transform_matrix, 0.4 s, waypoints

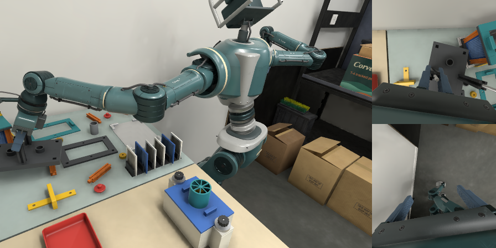R 102 -469 217, 0 0 -100, -98 -17 0, 110. L 320 761 152, 23 36 -90, 84 -54 0, 18. Base. Camera -401 967 613, 49 -72 -49, -79 -60 11
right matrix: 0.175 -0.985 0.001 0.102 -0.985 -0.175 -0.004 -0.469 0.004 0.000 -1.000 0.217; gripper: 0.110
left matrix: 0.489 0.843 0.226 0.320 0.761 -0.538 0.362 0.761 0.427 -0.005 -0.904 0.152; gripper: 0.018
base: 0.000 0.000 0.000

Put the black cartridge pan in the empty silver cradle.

right matrix: 0.175 -0.985 0.002 0.101 -0.985 -0.175 -0.003 -0.469 0.003 -0.001 -1.000 0.217
left matrix: 0.795 0.482 0.368 0.320 0.436 -0.876 0.206 0.600 0.422 -0.003 -0.907 0.180; gripper: 0.000
